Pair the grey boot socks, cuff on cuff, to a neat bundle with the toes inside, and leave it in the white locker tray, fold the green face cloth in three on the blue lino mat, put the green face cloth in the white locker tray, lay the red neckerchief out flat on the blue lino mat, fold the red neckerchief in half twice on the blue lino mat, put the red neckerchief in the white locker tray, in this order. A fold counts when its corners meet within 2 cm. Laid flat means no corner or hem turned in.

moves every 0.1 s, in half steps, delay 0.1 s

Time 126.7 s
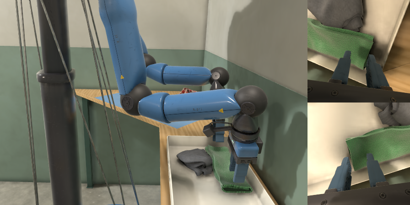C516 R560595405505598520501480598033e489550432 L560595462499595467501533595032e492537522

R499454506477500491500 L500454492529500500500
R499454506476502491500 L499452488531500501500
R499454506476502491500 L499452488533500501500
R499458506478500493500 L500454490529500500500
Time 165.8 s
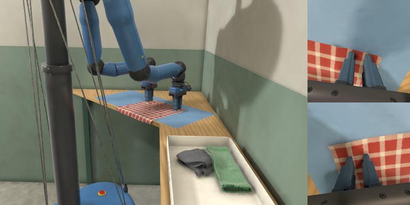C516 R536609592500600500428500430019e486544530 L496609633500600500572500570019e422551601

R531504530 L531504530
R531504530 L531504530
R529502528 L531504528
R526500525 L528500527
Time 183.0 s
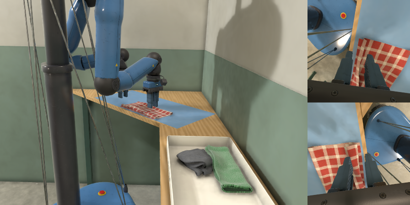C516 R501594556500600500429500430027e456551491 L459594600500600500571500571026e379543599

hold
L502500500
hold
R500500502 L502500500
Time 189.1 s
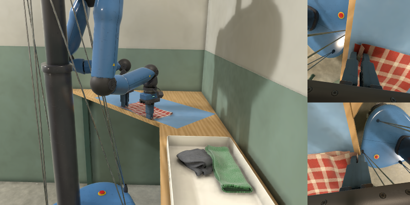C516 R498608554500600500428500430002e454550487 L461608600500600500572500569011e381544599

R500500500500500500495
hold
hold
hold
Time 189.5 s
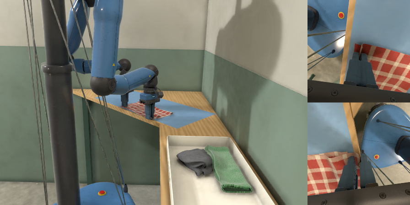C516 R498608553500600500428500430012e453550487 L461608600500600500572500569002e381544599

hold
hold
R500494502 L502496502
R510468510 L508472508
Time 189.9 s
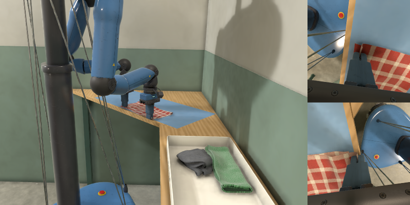C516 R498608553500600500428500430002e453550487 L461608600500600500572500569002e381544599

R520442518 L516446515
R523432520 L520436518
R521436520 L520440518
R513460512 L513464512
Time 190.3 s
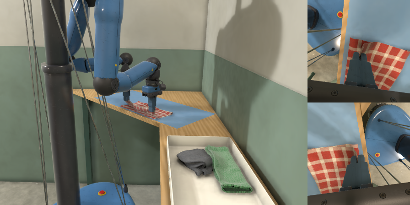C516 R501598557500600500428500430002e456551491 L464598603500600500572500569002e385545597

hold
hold
R500500500
hold
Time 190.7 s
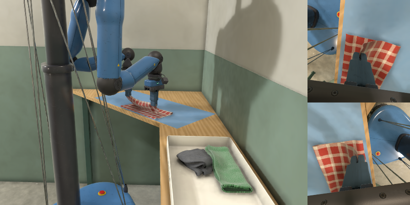C516 R503593558500600500428500430002e458551494 L466593605500600500572500569002e387546596

hold
hold
hold
hold
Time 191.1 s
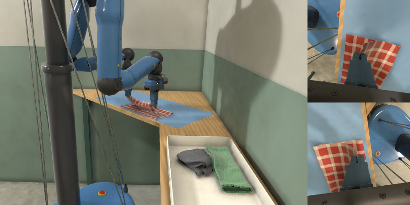C516 R503593558500600500428500430002e458551494 L466594605500600500572500569002e387546596

hold
R526478523507500494500 L526480523503500493500
R554456550512500491500 L551462546503500487500
R566452559514500489500 L559458555503500487500
R566460559512500489500 L561464556505500487500
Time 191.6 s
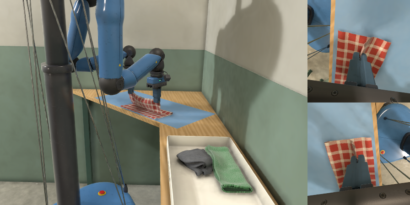C516 R506589562503600503428504430002e461552499 L469590608504600501572497569002e392547594

R567472563 L564474558504500491500
R569484563500500500500 L564486558503500495500
R571494564497500503500 L564494560503500497500
R572502566497500503500 L566502559
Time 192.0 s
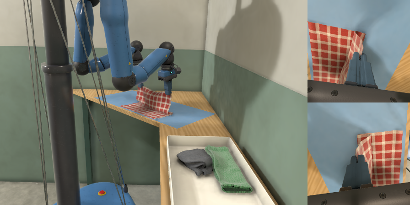C516 R523582577507599509429511431002e472550513 L485584622512599503571489569002e407551595

R569514565495500503500 L564514558499500506500
R566528559491500506500 L561526556497500513500
R561536556491500506500 L556534551495500515500
R554540550493500506500 L551536546495500513500
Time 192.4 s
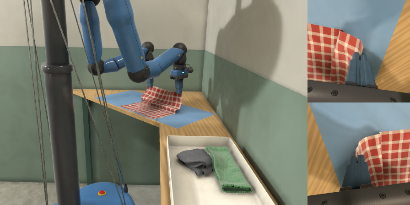C516 R539585591503600503428505430002e487544529 L499587635507600502572493569002e425551603

R541542536497500503500 L538538535
R528544525 L523538522500500502500
R518544517 L516538515
R513544513 L513538512
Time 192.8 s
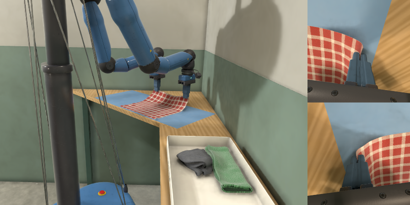C516 R549595600500600499428499430002e496536539 L508596643500600500572500569002e437549608

R513544513 L513540512
R510536510 L512532510
R495492497502500498500 L497490497502500498500
R479444480505500495500 L477444480505500495500
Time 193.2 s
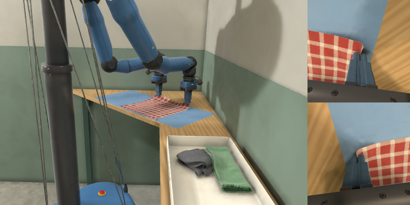C516 R551604603500600500428500430002e499533543 L511604646500600500572500569002e440548610

R461426463505500495500 L459426464507500492500
R449432454503500497500 L449430456506500490500
R444442451503500497500 L444442451506500490500
R441452447503500497500 L441454447506500490500
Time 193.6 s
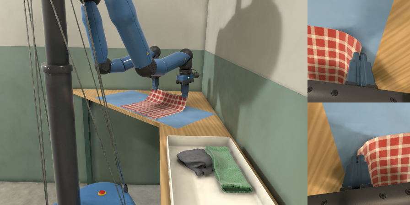C516 R545590596504600504428505430002e491541534 L504590639506600504572493569002e430551605

R439466444503500497500 L439466444505500493500
R434480441503500495500 L436478440
R431490435503500495500 L431490437
R431500435503500495500 L431500437
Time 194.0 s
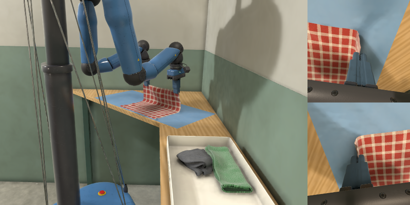C516 R531582584507599507429510431002e479548521 L490583627511599508571486569002e413551597

R431514437503500497500 L433512439502500500500
R434526441503500497500 L436526442
R441536447 L441536447502500500500
R449542454500500498500 L449542454502500500500
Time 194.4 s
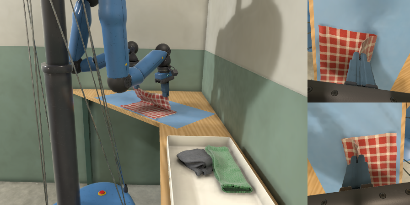C516 R516585570511599510429515431002e465552504 L476585614511599509571485569002e393548595

R462544465502500498500 L462544465502500500500
R474544477 L474544477502500498500
R482544483502500500500 L482542483
R487542487503500497500 L485542487502500498500
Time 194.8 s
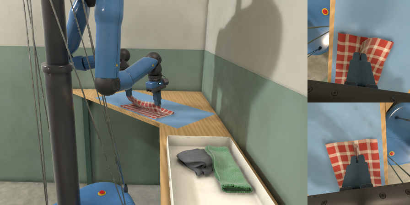C516 R507594562512599511429516431002e456551491 L467595606512599512571483569002e380543600

R487542487 L487542488
R487540488502500498500 L487540488502500498500
R490526492502500498500 L492526492
R497508497
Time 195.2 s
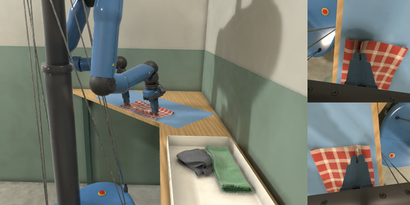C516 R504604560514598512429518432002e453550486 L464604603513598513570481568002e376541604

hold
hold
R516464515497500503500 L513464513498500502500
R529428530495500505500 L526428527497500505500
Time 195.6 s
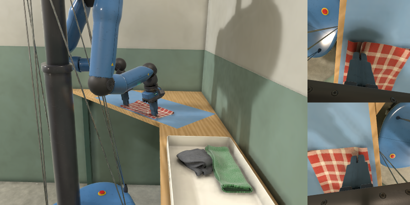C516 R504605559514598513430519432002e452549485 L463605602514598513570481568002e376541605

R542420540495500507500 L539420537495500505500
R551430546 L549430545495500505500
R561440554498500502500 L561440554
R568452559498500502500 L569452561498500500500
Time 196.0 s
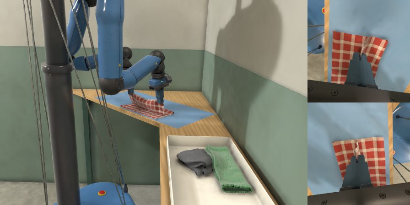C516 R513589567510599510429515431002e461552499 L471590610511599509571486569002e387546596

R571472564497500503500 L571472564
R574490568495500505500 L574490568
R577500569495500505500 L577500569500500500500
R567504561495500503500 L567504561
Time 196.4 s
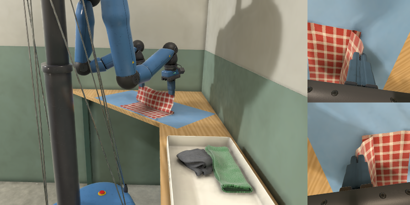C516 R528583581507599507429510431002e476549518 L487583624511599508571487569002e409551596

R516502515498500500500 L515500513
R459498464503500495500 L456494458
R429494436507500492500 L426490432
R424496433505500495500 L421492429503500497500
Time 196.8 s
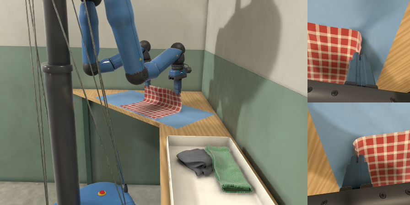C516 R535584587505600505428507430002e480548522 L493584630510599507571488569002e413551598

R431512439503500497500 L429508436
R441528445503500497500 L439526444
R448538452502500498500 L446540450500500500500
R452542457502500498500 L451544453502500500500
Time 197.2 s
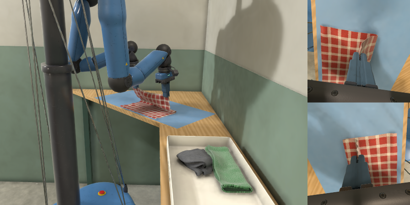C516 R517586571510599509429514431002e466551505 L475585613511599509571485569002e393548595

R462542467503500497500 L459544464502500500500
R472540475 L470544474502500498500
R482540482502500498500 L482542482502500498500
R487542488502500498500 L487544487502500498500
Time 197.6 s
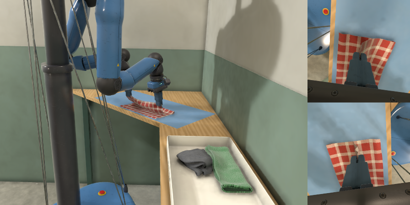C516 R509595564512599511429516431002e457551493 L466595605512599511571483569002e380543600

R490544490503500497500 L487544488502500498500
R489540488 L488540490502500498500
R492522492 L492522493502500498500
R495506497 L495506497
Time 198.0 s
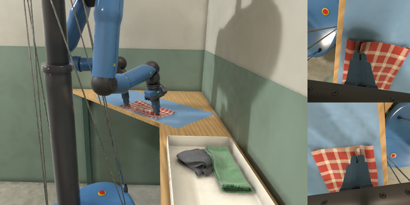C516 R506604561514598512430519432002e454550487 L463604602514598513570482569002e376541605

hold
hold
hold
L497500497
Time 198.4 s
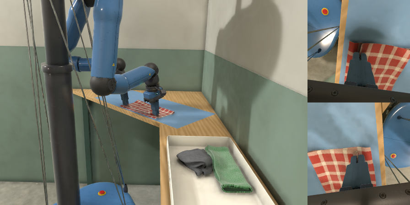C516 R506605561514598513430519432002e453550487 L463605602514598513570481569002e376541605

R500498500500500500540 L494500493500500500540
hold
R500500500
hold
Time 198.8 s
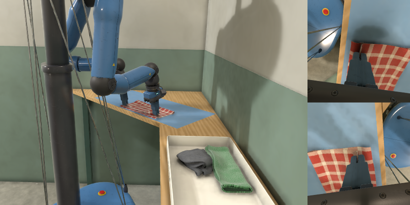C516 R506605561514598512430519432002e453550487 L462605601514598513570481569002e375540606

hold
hold
hold
hold
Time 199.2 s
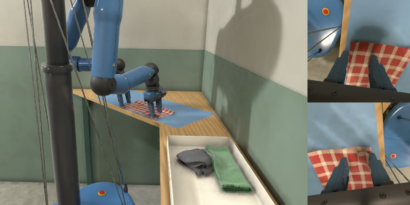C516 R506605561514598513430519432041e453550487 L462605601514598513570481569041e375540606

R500496500498500500500 L500496500498500502500
R505476503490500510500 L503476503490500512500
R508456508482500520492 L506456507480500521492
R515462513482500520500 L510462510482500518500
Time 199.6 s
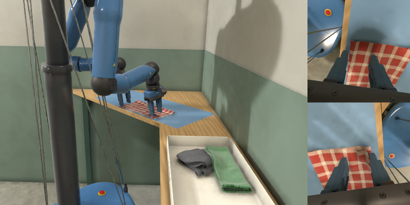C516 R506603561511599509429514431042e455551490 L462603601510599510571486569042e377541603

R520482516487500515480 L514482515488500513480
R523498520492500508500 L514500517493500508500
R525508521497500503468 L513510520497500505488
R525512519498500502500 L513512520
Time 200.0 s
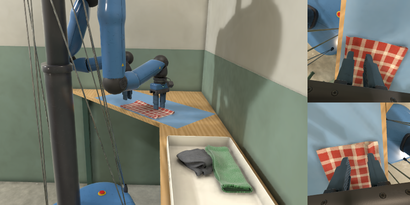C516 R510598565500600499428499430028e463552501 L465598605500600499572500570022e386545596

R523514520498500502494 L512514518498500502500
R518520517 L511520514
R513528512 L506528511
R507534505 L503534505
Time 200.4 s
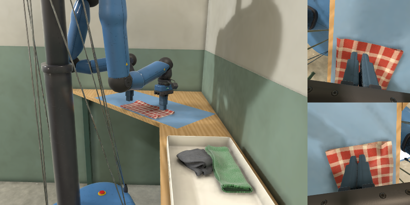C516 R515602569498600498428497430005e467551507 L467602608498600498572503570009e390547594

R502534500 L500534502500500500503
R500520498 L500522500500500500503
R498506498500500500521 L500506498502500500511
R492502493 L494502493
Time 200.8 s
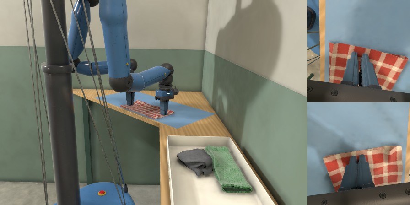C516 R516608569498600498428497430005e468551507 L468608609498600498572503570012e391547594

R487500487500500500540 L490502490500500500515
R482500483500500500534 L487500488
R482502483500500500540 L487502488498500500516
R484502485 L487502488
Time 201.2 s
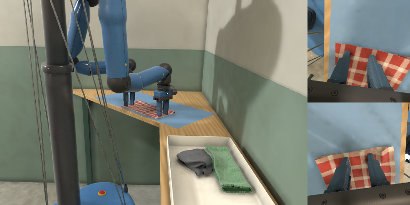C516 R514608567498600498428497430035e466552505 L467608608498600499572502570035e389547594

R484500485500500500532 L488502490500500500516
R482500485 L487502488
R482502485 L489500488
R490500490 L492500493
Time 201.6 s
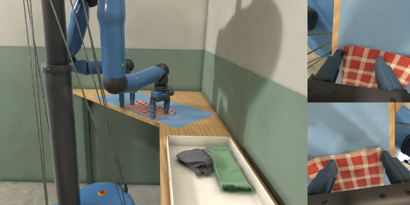C516 R510608563499600498428498430088e462552501 L464608605498600499572502570064e385545595

R494496493498500502475 L495496495498500500486
R484472485500500500500 L490472490500500500500
R474446475502500500460 L482446483502500498473
R469434470502500498460 L477434478
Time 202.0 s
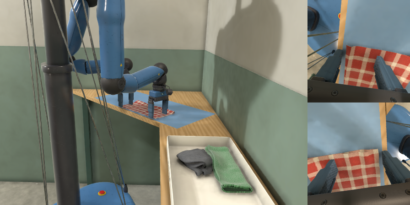C516 R507606561499600498428498431083e460552498 L462606603498600499572502570058e383545596

R469438472502500498469 L479438478502500498500
R482462482 L487462487
R494488493
hold
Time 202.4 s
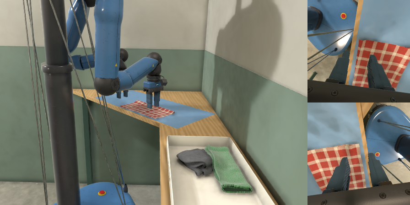C516 R501594555500600500428500430038e456551492 L458594599501600500572499570037e378542600

hold
R516500488507500503503 L506500507500472500500
R531498473511500504506 L510498516500442500503
R535498466513500505500 L513498520500432500500
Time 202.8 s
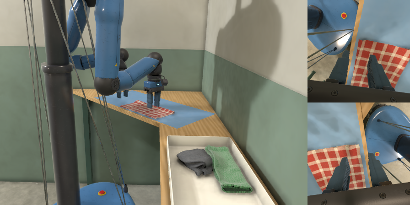C516 R503594554499600502428500430038e455551491 L458594600500600500565500576037e379542599

R535500466513500505503 L514500519500432500500
R538500467511500506500 L513500520500432500500
R538500467511500506503 L513500520500432500500
R536500468511502504500 L513500520500432500500
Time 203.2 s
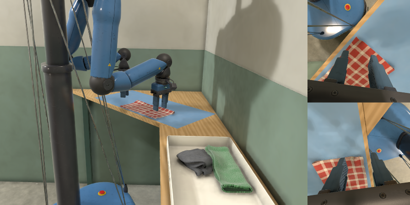C516 R511594547495599512428504431047e452550493 L461594604500600500519500598040e382544595

R536500468511502504504 L512500518500432500500
R536500468511500506500 L512500518500432500500
R536500468511500506503 L513498520500432500500
R538500467511500504500 L513500520500432502503
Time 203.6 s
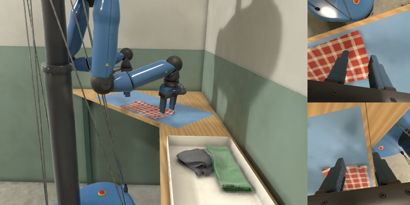C516 R519594539490597521427508432054e452551497 L464594609500600500467500594040e386545593

R534500468511500504500 L512500518500436502500
R520500481 L508500510502460500500
hold
R500498500500500500500 L498498500500500500503
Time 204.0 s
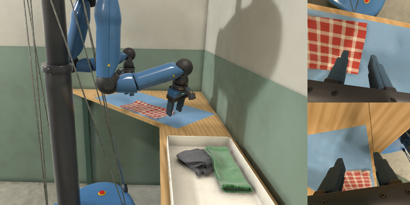C516 R526594533488595529427511432057e456551500 L467594612500600500430500571040e390547592

R498498500 L498498500
hold
hold
hold
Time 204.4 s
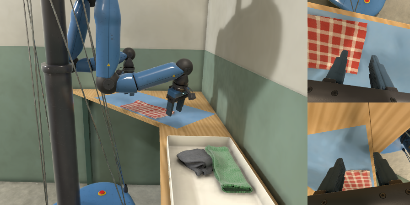C516 R526594533488595529427511432057e456551500 L466594612500600500430500571043e390547592

L502526498494500493504
L503550497487500487508
L502556498487500487500
L502550498489500488500
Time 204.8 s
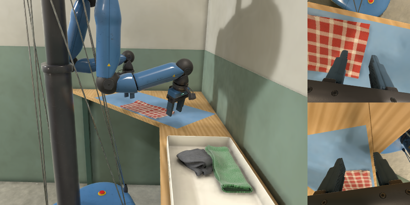C516 R526594533488595529427511432057e456551500 L467599612504600495430507571047e388546589

L500538498
L500526500
L500514500
L500506500500500500492
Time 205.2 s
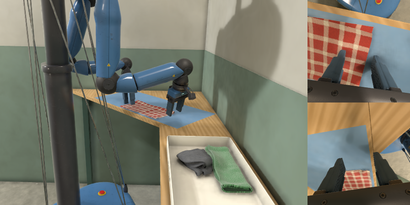C516 R526594533488595529427511432057e456551500 L467608612509599490430514570051e388545587

L503508497
L507508494498500498484
L508508492
L512508489497500497474
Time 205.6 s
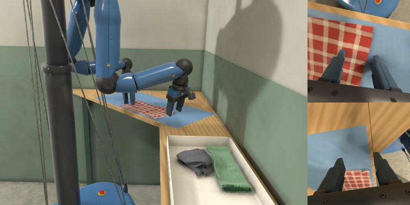C516 R526594533488595529427511432057e456551500 L467608611509599491430513570052e388545587

L513508487
L513508487495500497483
L512508489
L512506489497500497490
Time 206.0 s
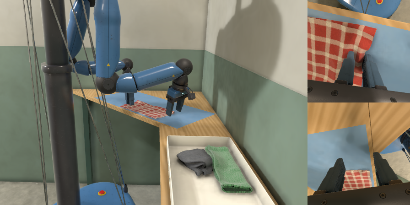C516 R526594533488595529427511432057e456551500 L468608610509599491430513570020e388546589

L514508489
L512506489497500497494
L510506492497500497494
hold
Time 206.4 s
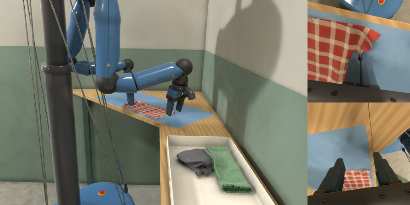C516 R526593533488595529427511432057e456551500 L470609608510599490430514570005e388546590

hold
hold
hold
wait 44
L507502496500500500500
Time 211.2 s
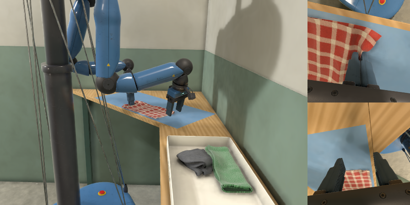C516 R526593533488595529427511432057e456551500 L470609608510599490430514570005e388546590

L512476491506500507500
L517448484513500513500
L518434482518500517500
L517436484516500515500
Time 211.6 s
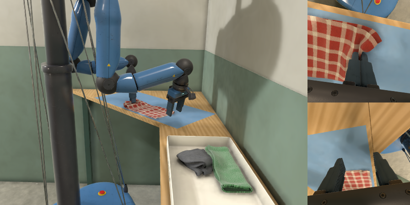C516 R526594533488595529427511432057e456551500 L473601605503600497430505571005e391547594

L508458492510500510500
L502486498
hold
R500500500
